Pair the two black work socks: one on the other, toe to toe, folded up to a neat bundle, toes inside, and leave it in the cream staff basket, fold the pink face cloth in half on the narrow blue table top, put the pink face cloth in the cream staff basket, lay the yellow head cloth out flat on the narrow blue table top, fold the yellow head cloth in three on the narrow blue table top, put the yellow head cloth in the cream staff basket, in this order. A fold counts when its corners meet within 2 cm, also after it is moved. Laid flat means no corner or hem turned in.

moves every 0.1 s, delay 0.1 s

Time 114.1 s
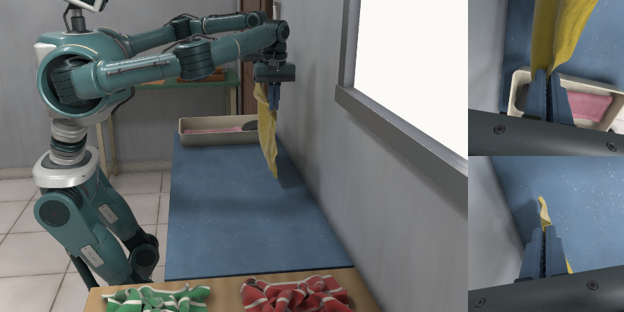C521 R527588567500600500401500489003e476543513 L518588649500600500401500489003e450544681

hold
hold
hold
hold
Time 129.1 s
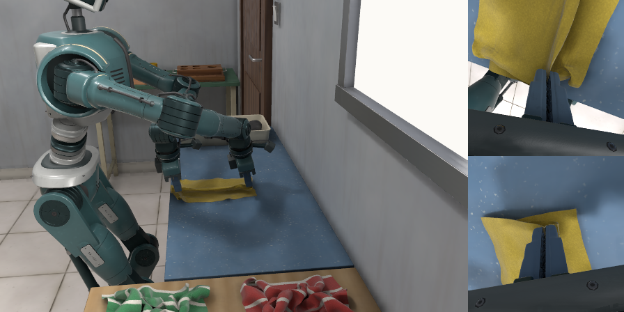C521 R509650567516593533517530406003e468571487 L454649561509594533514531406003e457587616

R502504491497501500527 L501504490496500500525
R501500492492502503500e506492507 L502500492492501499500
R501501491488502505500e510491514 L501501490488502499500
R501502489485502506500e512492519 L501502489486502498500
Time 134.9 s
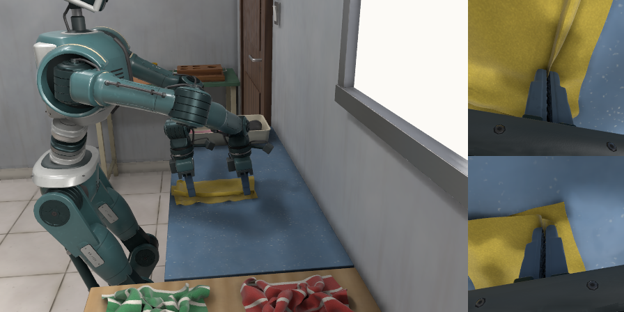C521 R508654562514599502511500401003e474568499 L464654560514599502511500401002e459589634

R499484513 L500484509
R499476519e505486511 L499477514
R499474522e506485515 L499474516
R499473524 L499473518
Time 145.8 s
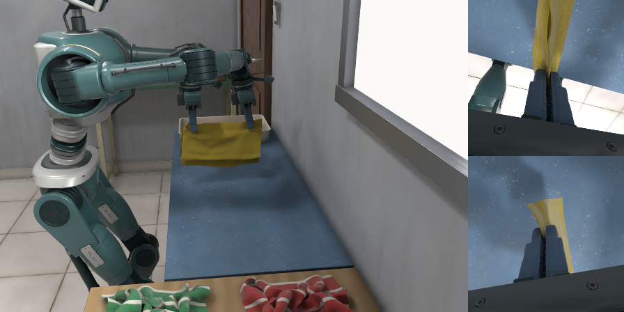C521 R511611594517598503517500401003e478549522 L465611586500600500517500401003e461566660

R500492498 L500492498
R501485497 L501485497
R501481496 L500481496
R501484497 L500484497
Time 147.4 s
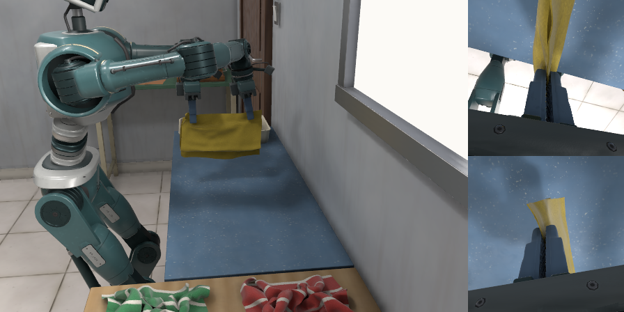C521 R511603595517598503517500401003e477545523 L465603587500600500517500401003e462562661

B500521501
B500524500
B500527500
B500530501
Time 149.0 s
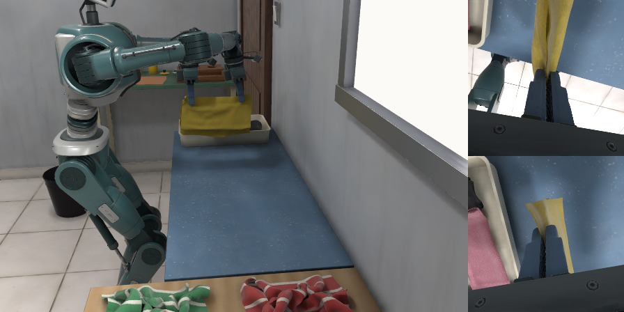C521 R505603651517598503518500402003e471545578 L458603642500600500518500402003e455562716

B501536501
B500534501
B500532500
B500529500
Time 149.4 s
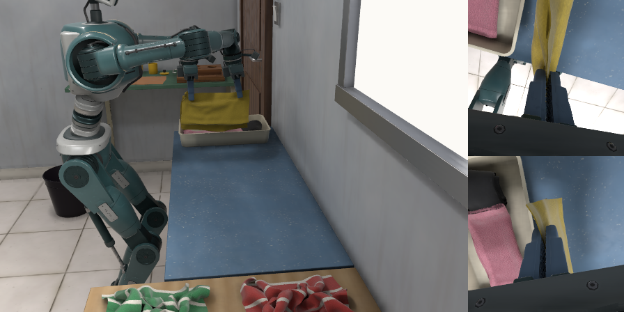C521 R503603666517598503518500402003e469545594 L457603658500600500518500402003e454562731

B500527500
B500524501
B500520501
B500516501
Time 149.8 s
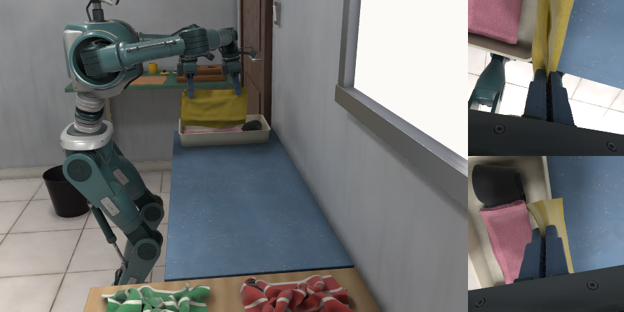C521 R502603678517598503518500402003e468545605 L455603669500600500518500402003e452562743

B500513500
B500510500
B500507500
hold
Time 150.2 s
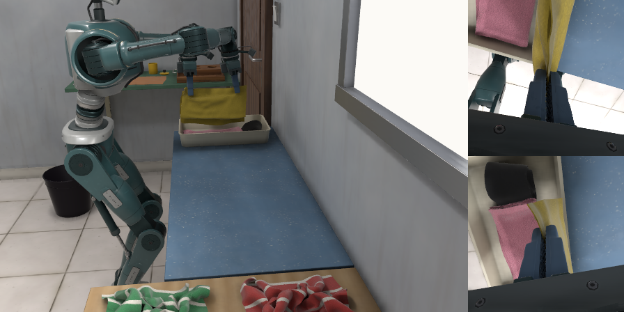C521 R501603684517598503518500402003e467545611 L455603675500600500518500402003e451562749

hold
hold
hold
hold
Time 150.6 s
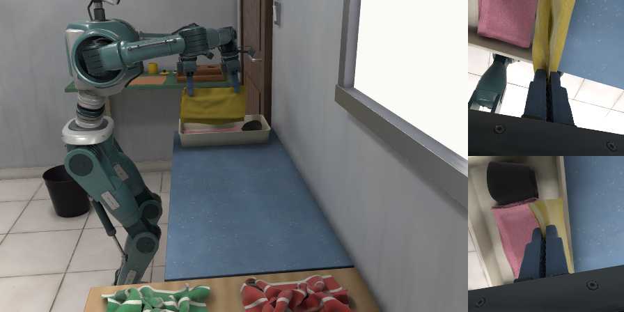C521 R501603684517598503518500402003e467545612 L455603675500600500518500402003e451562749

hold
hold
hold
hold
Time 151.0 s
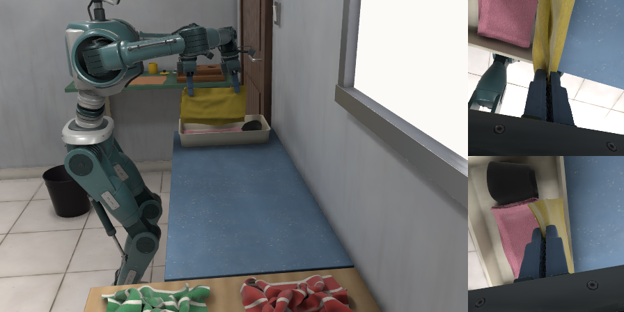C521 R501603684517598503518500402003e467545612 L455603676500600500518500402003e451562749

hold
hold
hold
hold
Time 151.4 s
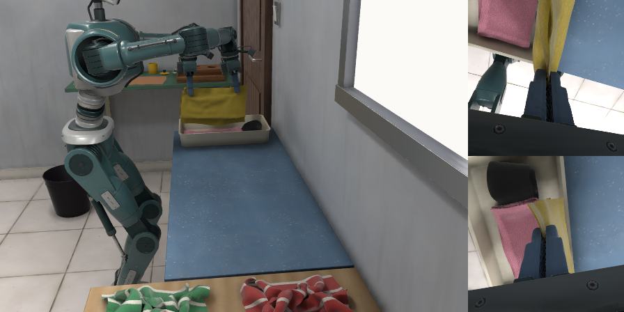C521 R501603684517598503518500402003e467545612 L455603676500600500518500402003e451562749

hold
hold
hold
hold
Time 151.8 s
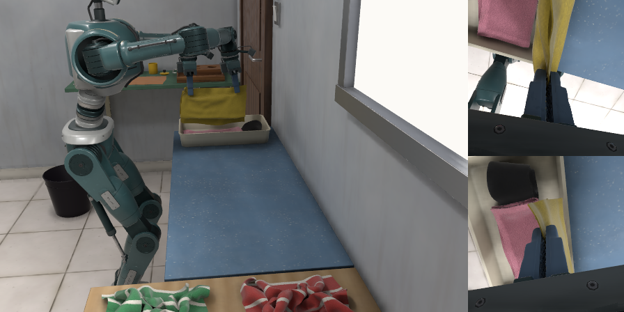C521 R501603684517598503518500402003e467545612 L455603676500600500518500402003e451562749

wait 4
R500502501 L500502501
R501513504500501500500 L501513507500501500500
R503525509500503500500 L502526514500503500500
R504534512500504500500 L503534518500504500500
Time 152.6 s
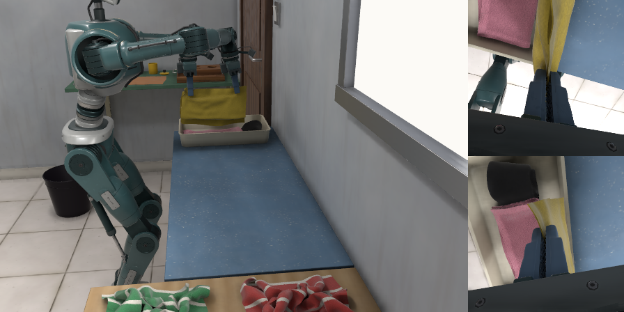C521 R501605685517598503518500402003e468546613 L455605676500600500518500402003e451563751

R504537513500504499500 L503536520500504499500
R503537514500504498500 L503536521500504498500
R501535518500503498500 L501536522500503498500
R500534521501502497500 L500535524501502497500
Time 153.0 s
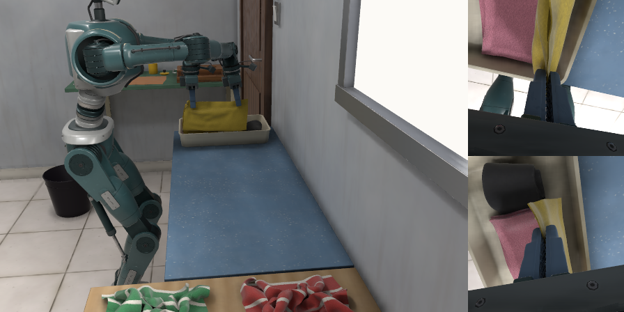C521 R503620690518598502512500401003e468554620 L456620685501600500512500401003e446571759

R500532523501501496500 L500534526501501496500
R498528525 L499532527500501497500
R497525528500500497500 L498532528500501498500
R498525529 L497531529500500498500e480508524
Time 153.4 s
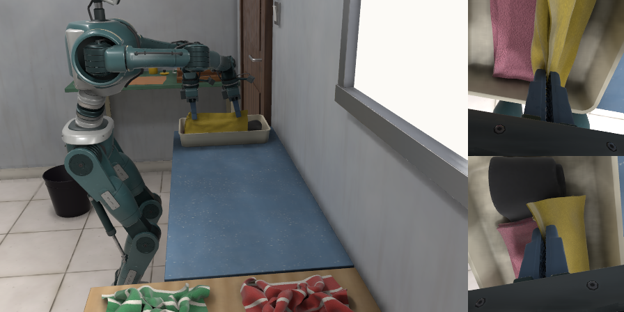C521 R502634700522598502510500400003e467562630 L456634695505600500510500401003e439578769

R498526529 L497530528e481505522
R498523525 L498525526
R498518522 L499519522
R499510513 L499510513
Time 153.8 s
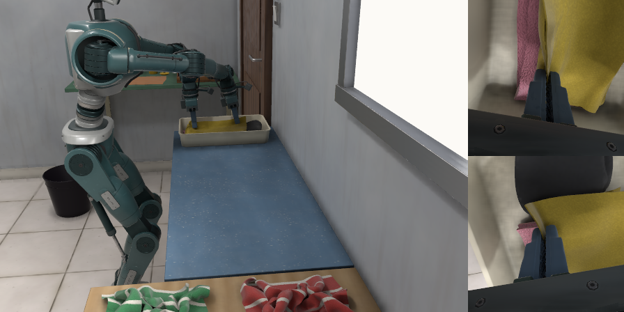C521 R501644711524597502510499400003e462570644 L454647706507600500510499401003e431581778

L500503505501500500500
hold
hold
hold
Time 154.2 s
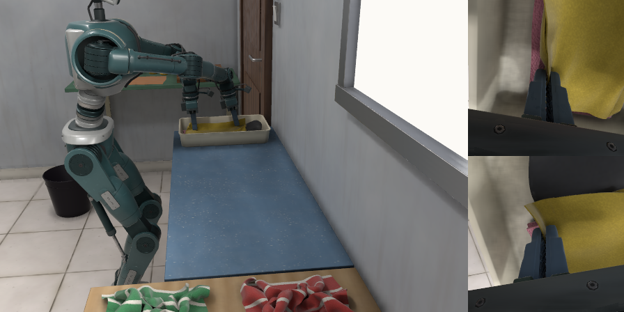C521 R501647715524597502510499400003e459572648 L454649710507600501510500400003e429581780

hold
R500500503501500500515 L500500502500500500515
R499500505500500500533 L499500505500500500533
R499500506500500500500 L499500506
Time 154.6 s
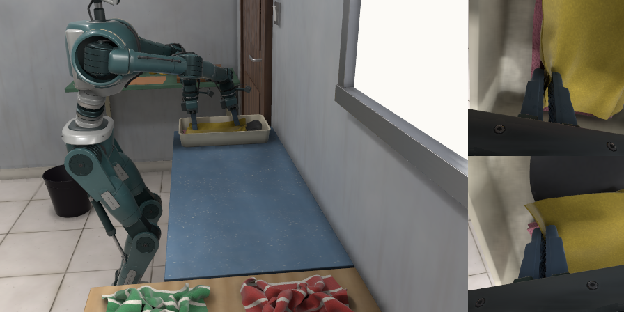C521 R501647715524597502510500400007e459572648 L454649710507600501510500401012e429581781

R499498506 L499498506
R500490504 L500485504
R500479502500500500522 L500469502500500501519
R502465496500500503500 L500458495499500504500
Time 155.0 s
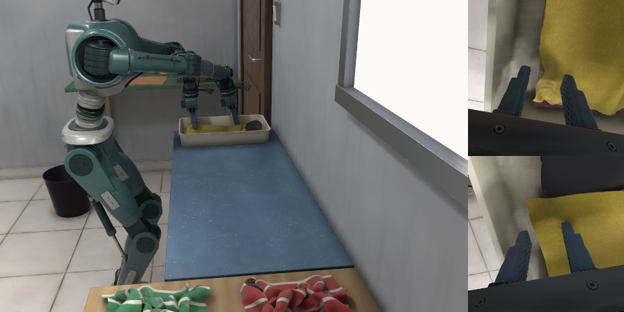C521 R500644717524597502510500400040e458571650 L454645713507600501510500401041e427580783

R505457489499500506537 L499455487499500509540
R508458479499500510500 L499460478499500514500
R509464471499500512540 L499468472499500517540e527487472
R510469468499500513540 L499474471499500518539
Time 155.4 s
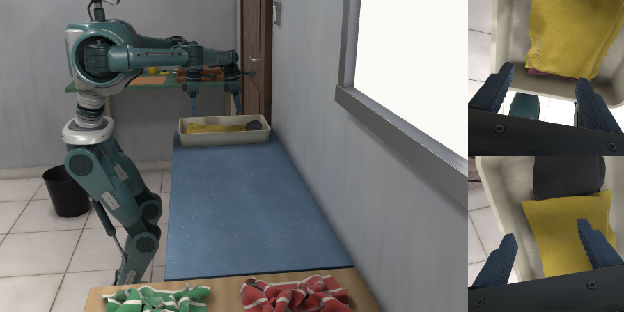C521 R503627711514599501510500400074e462563646 L453628706492600499510500400076e432573780

R509473472499500512500 L498479474499500516500
R505484483499500508500 L498488484499500509500
hold
hold
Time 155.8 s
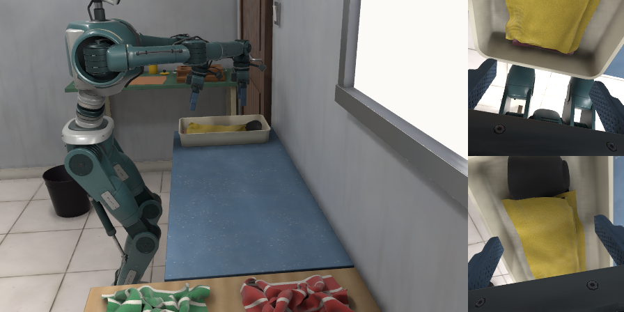C521 R506618702500600500510500400109e464558640 L453621698475597498510500400110e441570769

R500501500500500500500
hold
hold
hold
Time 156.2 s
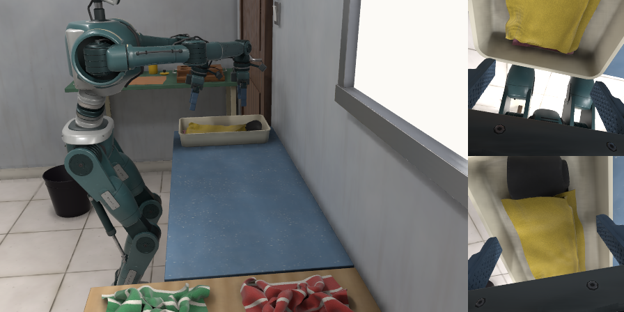C521 R506618702500600500510500400110e464559640 L453621698475597498510500400110e441570770

L500500501
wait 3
R496509494500500498482 L500510494500500497481
R491519488500500495460 L501521487501500493460
R488526483501500493460 L500528482501499489460
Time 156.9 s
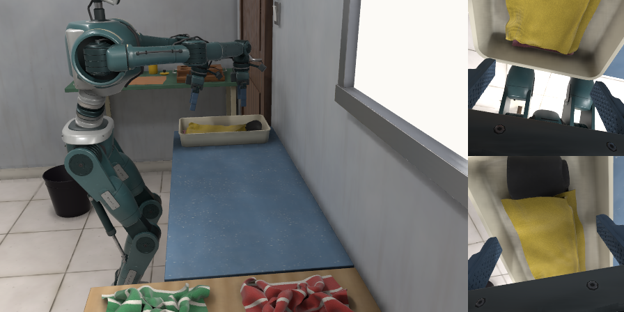C521 R505619701501600500510500401109e465559638 L453622697476597498510500400108e441571769

R486527482501499493460 L500529480501499488460
R486525484501499494460 L500527482501500489460
R489520487500500495468 L501522485501500491500
R494512492500500497500 L500513492500500494500
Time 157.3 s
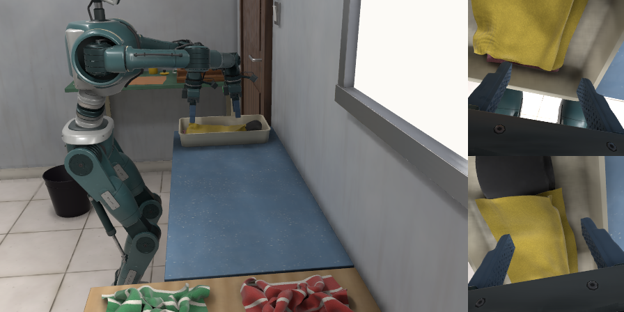C521 R500630694511599501511500401073e468562625 L453634690491600500511500401072e443576763

hold
hold
hold
hold
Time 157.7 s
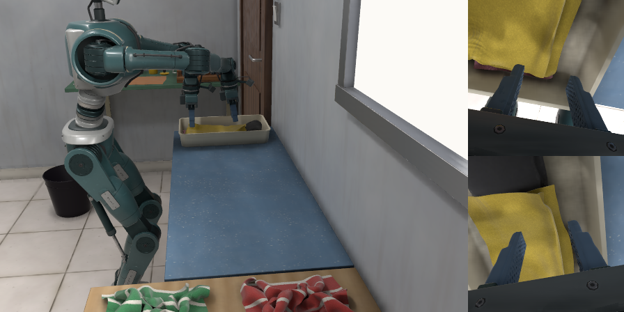C521 R498633692514599501511500401050e468563622 L453637688497600500511500401050e444578762

hold
hold
R501499500
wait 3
R505502501500500498480 L498499513500500498480
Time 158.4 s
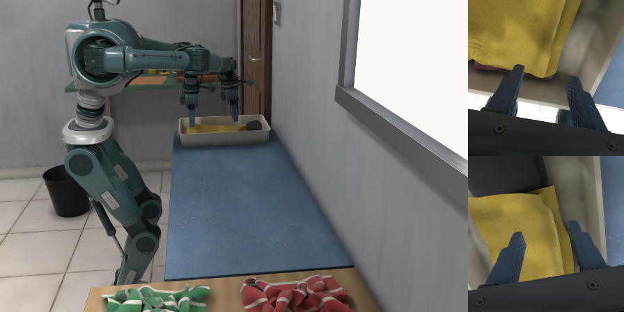C521 R499633692514599501511500401050e468562622 L453637688497600500511500401050e444578762

R510505502500500496463 L496498527500500497463
R512508503501500494500 L493498539
R511510503501500494463 L492500543501500499461e476492538
R510511502501500495500 L492505542e474492536
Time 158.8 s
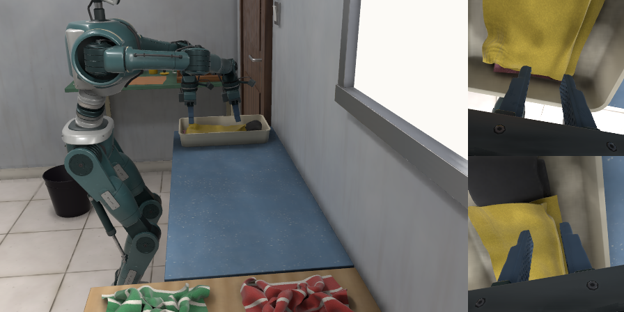C521 R502635693519598502511500401028e468563623 L452636697500600500511500401030e438576771

R508512501500500496500 L493510537
R505512498 L495516526
R502512496 L497521515500500500500
R501512493 L498523507
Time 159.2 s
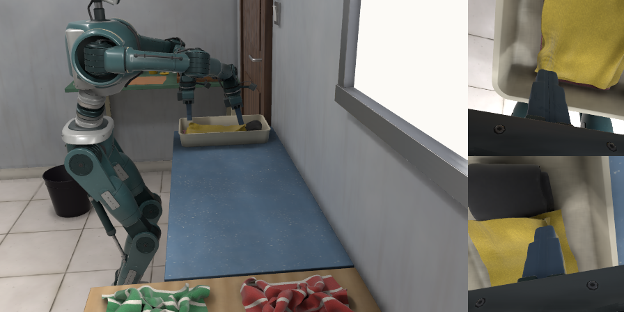C521 R505640693524597502511500401000e467566624 L448640712500600500511500401000e428575783

R499512491 L499522504
R499511492 L499520503
R499510495 L500517502
R500506497 L500511501
